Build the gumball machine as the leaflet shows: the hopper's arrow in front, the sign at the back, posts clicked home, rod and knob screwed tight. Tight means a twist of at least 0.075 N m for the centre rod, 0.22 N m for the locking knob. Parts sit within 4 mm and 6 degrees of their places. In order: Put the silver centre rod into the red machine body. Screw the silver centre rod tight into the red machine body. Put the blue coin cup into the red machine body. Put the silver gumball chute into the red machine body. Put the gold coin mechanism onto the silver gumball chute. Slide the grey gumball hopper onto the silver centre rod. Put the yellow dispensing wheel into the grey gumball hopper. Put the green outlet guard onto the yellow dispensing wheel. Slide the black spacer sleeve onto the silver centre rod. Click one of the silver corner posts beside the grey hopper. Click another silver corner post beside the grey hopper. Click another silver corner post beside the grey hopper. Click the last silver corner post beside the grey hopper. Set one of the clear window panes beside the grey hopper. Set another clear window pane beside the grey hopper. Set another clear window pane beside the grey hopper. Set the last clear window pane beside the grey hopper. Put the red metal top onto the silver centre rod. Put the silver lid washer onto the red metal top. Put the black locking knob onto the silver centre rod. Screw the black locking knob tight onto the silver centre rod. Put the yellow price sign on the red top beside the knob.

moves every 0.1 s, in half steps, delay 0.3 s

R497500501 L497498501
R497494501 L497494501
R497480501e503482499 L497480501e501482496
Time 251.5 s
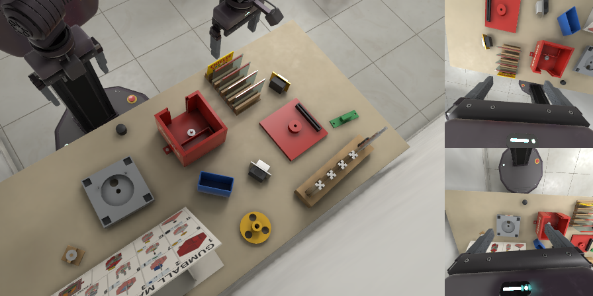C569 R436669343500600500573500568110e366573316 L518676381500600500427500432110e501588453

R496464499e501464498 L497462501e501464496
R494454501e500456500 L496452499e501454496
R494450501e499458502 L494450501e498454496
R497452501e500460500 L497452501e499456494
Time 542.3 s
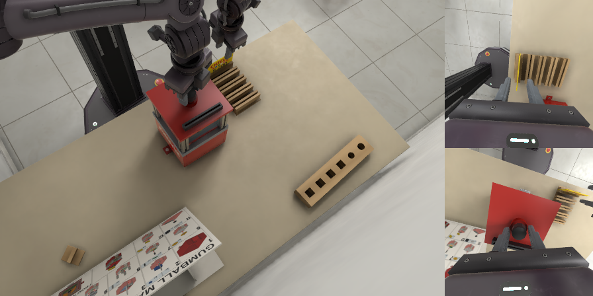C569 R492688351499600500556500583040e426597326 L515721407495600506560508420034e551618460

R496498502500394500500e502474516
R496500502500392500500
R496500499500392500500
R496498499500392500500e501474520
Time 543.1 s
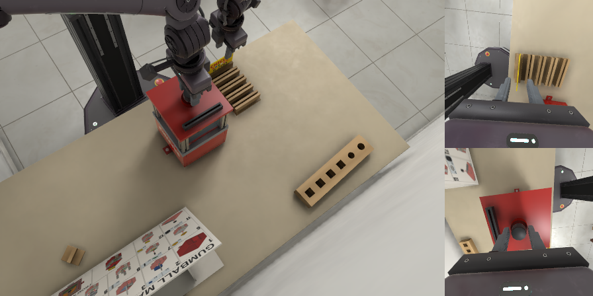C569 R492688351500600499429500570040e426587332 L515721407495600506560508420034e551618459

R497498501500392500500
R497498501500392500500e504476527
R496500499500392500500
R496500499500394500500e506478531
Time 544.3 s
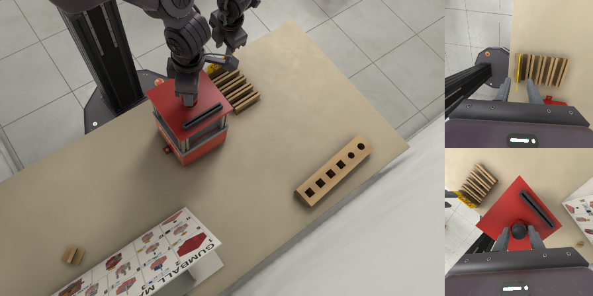C569 R492688351500600500513500401040e427575345 L515721407495600506560508420034e551618459

R497498501500394500500e504504498
R497498501500392500500e504506498
R496498499500392500500e505502503
R496498499500416500460
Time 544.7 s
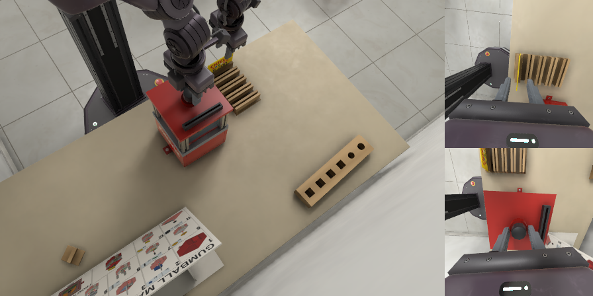C569 R492688351500600500582500442040e426575345 L515721407495600506560508420034e551618459

R497500501500462500500
hold
R497500501500500500500
hold
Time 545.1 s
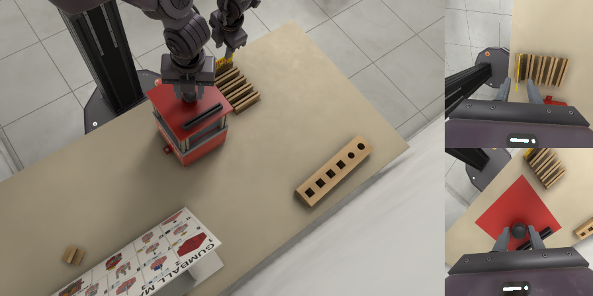C569 R492688351500600500600500507040e427575346 L515721407495600506560508420034e551618459

hold
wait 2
R494500501500546500500
R494500501500592500500
R497500501500606500500
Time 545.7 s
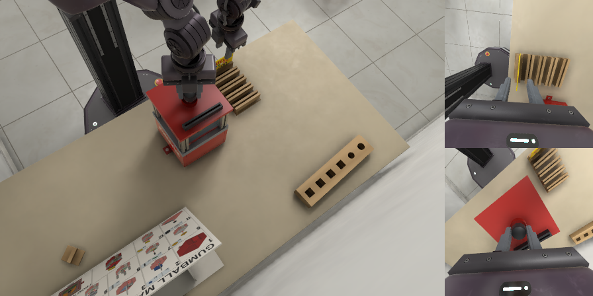C569 R492688351500600500600500508031e427575346 L515721407495600506560508420034e551618459

R497500501500608500500
R497500501500608500500
R497500501500608500500
R497500501498608499500
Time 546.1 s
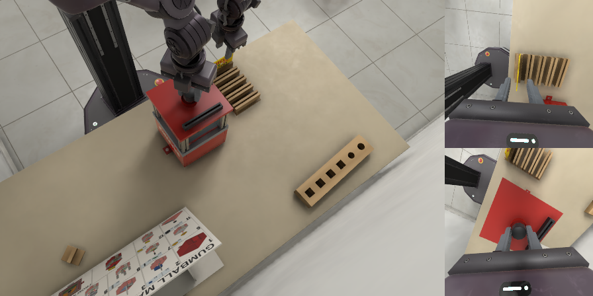C569 R492688351499600500584500446031e426580340 L515721407495600506560508420034e551618459

R497500501498608499500e500524478
R496500499498608499500
R497500501498608499500
R497500501498608499500
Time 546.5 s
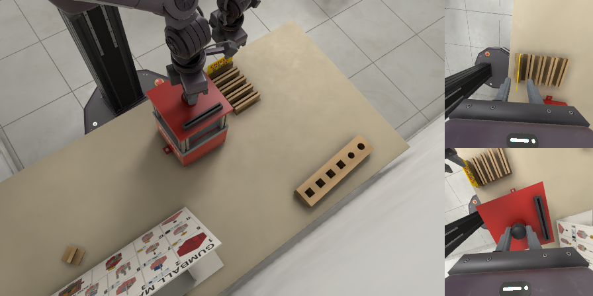C569 R492688351499600500516500401031e426586334 L515721407495600506560508420034e551618460

R496500499498608499500e503524485
R496500499498606499500
R496500499498608499500
R496500499498608499500
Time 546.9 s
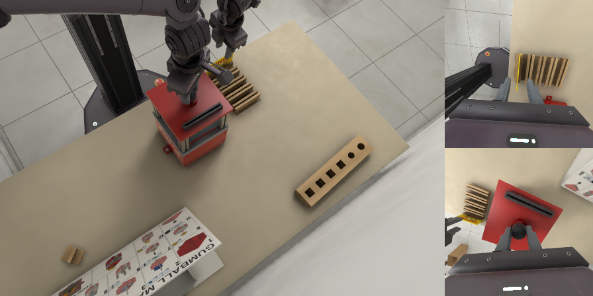C569 R492688351500600500438500421031e425591329 L515721407495600506560508420034e551618460

R496500499499608502500e507506500
R496500499500608500500e507498504
R496500499500608500500e504496505
R496500499500608500500e505502503
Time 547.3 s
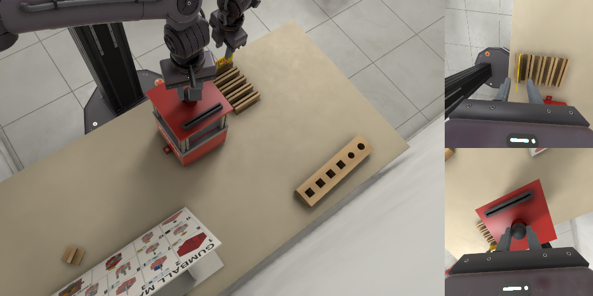C569 R492688351500600500400500492031e425596326 L515721407495600506560508420034e551618460

R496500499500608500500e507500504
R496500499500608500500e506504502
R496500499500608500500e506502502
R496500499500608500500e506502502
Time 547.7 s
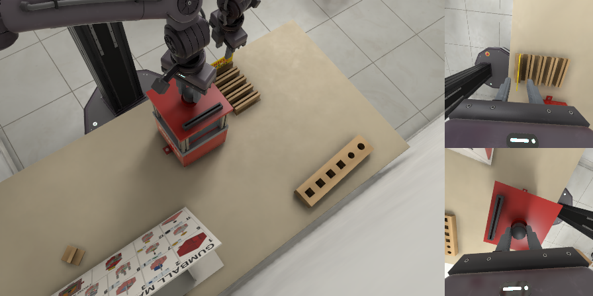C569 R493688351500600500427500568031e425595327 L515721407495600506560508420034e551618459

R496500499500608500500e506508499
R496500499500608500500e506504502
R496500499500600500500
R494500501500562500500
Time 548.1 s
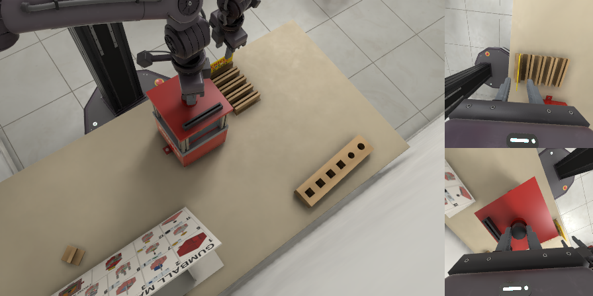C569 R493688351500600500500500600031e425596326 L515721407495600506560508420034e551618459

hold
hold
R496500499500500500500
R496500499500500500510
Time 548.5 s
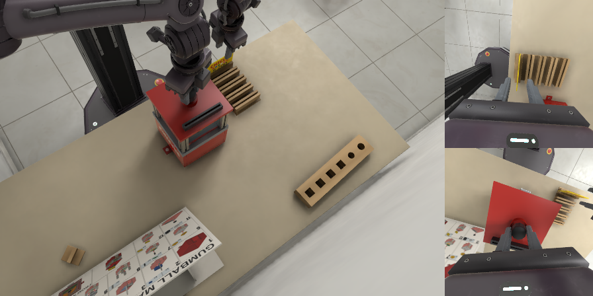C569 R493688351500600500556500583031e426597325 L515721407495600506560508420034e551618459

hold
hold
hold
R499498502500492500500
R498498503500454500500e504484512
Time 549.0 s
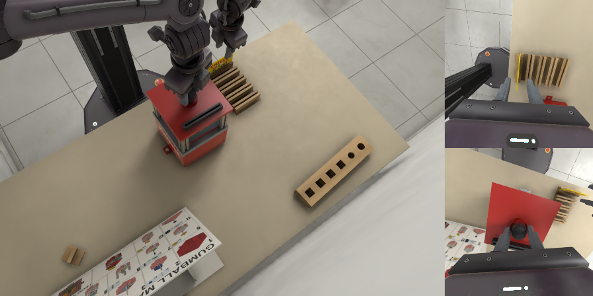C569 R492689351500600500556500583041e426598325 L515721407495600506560508420034e551618459

R497498501500414500500
R497498501500396500500
R497498501500392500500e503474517
R496498502500392500500
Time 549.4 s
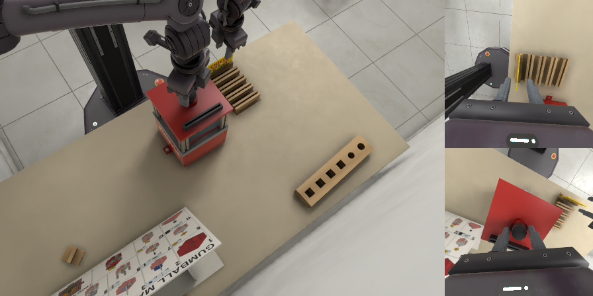C569 R492689351499600500525500597041e426595327 L515721407495600506560508420034e551618460

R497498501500392500500
R496500499500392500500e503476521
R497498501500392500500
R497498501500392500500e503474524
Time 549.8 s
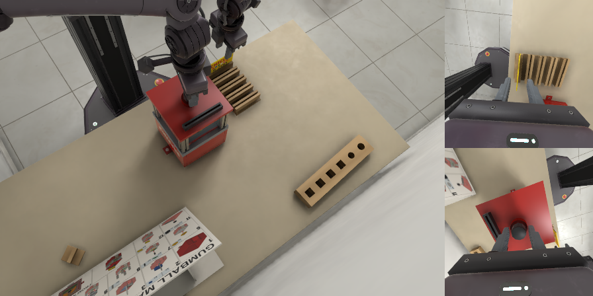C569 R492688351499600500445500584041e426589331 L515721407495600506560508420034e551618459

R497498501500394500500
R497498501500392500500
R497498501501392498500e503476528
R496500499501392498500
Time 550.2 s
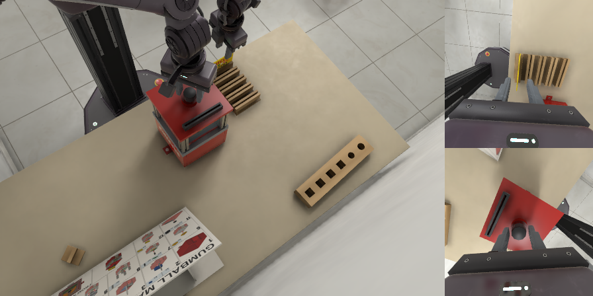C569 R492688351499600499401499516041e426583336 L515721407495600506560508420034e551618460

R496498499500392500500
R496498502500394500500
R497498501500394500500
R497500501500392500500e506498506
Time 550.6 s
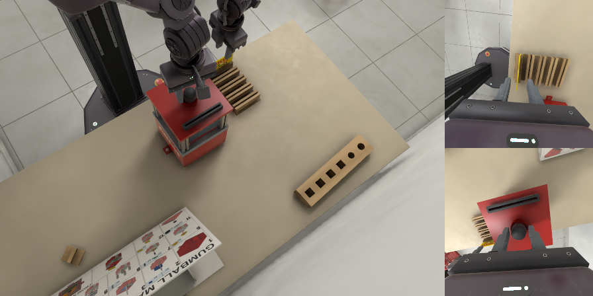C569 R492688351500600500422500438041e426578342 L515721407495600506560508420034e551618460

R497500501500392500500e506502499
R498498499500392500500e503504499
R497498501500392500500e504504498
R496498502502392501500e503500502
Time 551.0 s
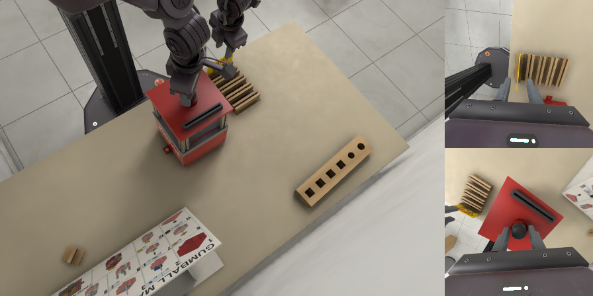C569 R492688351500600500492500400041e427576345 L515721407495600506560508420034e551618459

R497498501502394501500e503502502
R497500501500392500500e504504498
R497500501500392500500e504502498
R496498499500392500500e503502499
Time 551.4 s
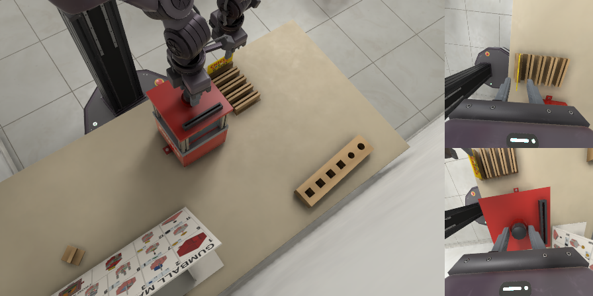C569 R492688351499600500568500427041e427576345 L515721407495600506560508420034e551618460

R496498499500400500460e503502502
R497498501500440500500
R497500501500480500500
hold
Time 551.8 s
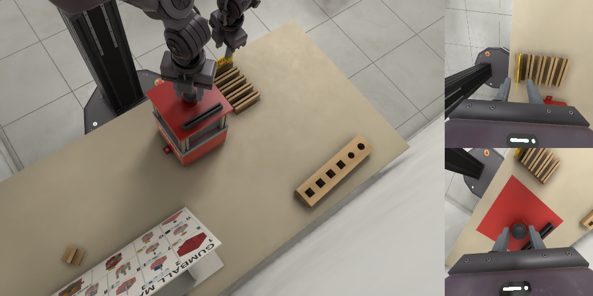C569 R492688351500600500600500499041e427575345 L515721407495600506560508420034e551618459

hold
hold
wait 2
R496500502500546500500
R496500502500592500500
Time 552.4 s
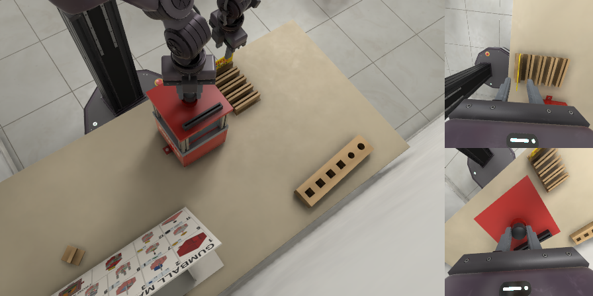C569 R492688351500600500600500508031e427575346 L515721407495600506560508420034e551618459

R496500499500608500500
R496500499500610500500
R497500501498608499500
R497500501498608499500
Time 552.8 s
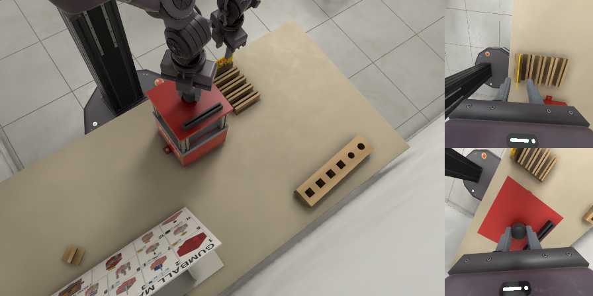C569 R492688351499600500589501454031e426579340 L515721407495600506560508420034e551618459

R497500501499610497500
R497500501499610497500e500524478
R497500501498608499500
R497500501498608499500
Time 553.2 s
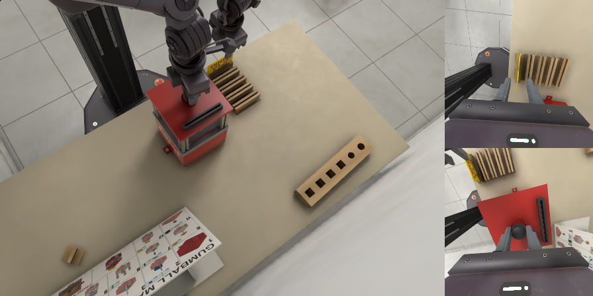C569 R492688351499600500525500403031e426585334 L515721407495600506560508420034e551618460

R496500499498608499500
R496500499498608499500
R496500499498610499500e505524489
R496500499497610501500
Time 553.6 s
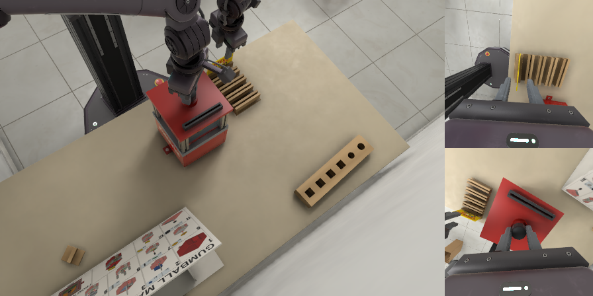C569 R492689351500600500445500416031e425591329 L515721407495600506560508420034e551618459

R496500499499608502500e507512497
R496500499500608500500e506504502
R496500499499610502500e507506500
R496500499499610502500e506502502
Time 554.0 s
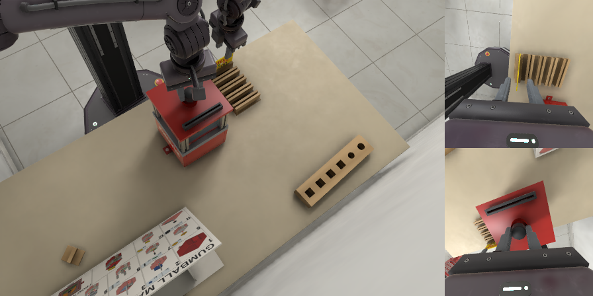C569 R492689351500600500401500485031e425595326 L515721407495600506560508420034e551618460

R496500499499608502500e505502503
R496500499499602502500e506498506
R496500499500564500500
hold
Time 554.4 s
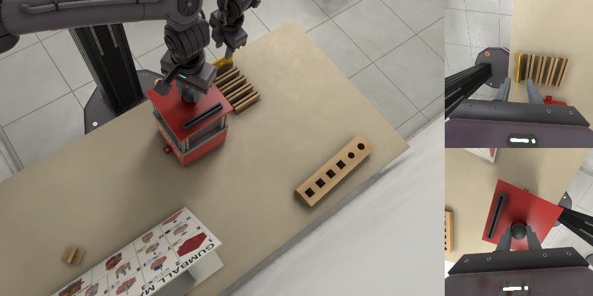C569 R493689351500600500422500563031e425596326 L515721407495600506560508420034e551618459

hold
hold
R496500499500534500500e506504502
R496500499500568500500e506496506
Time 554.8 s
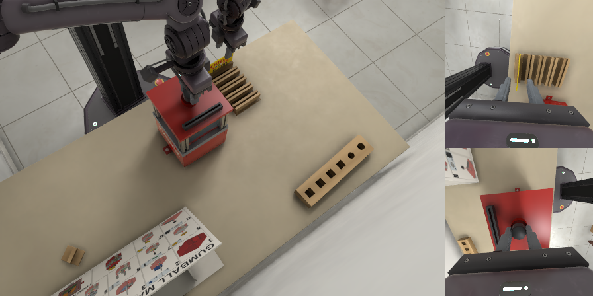C569 R493689351500600500442500582031e425596326 L515721407495600506560508420034e551618460

R496500499500578500500
R496500499500578500500e505510496
R496500499500580500500e505498503
R494500501500574500500
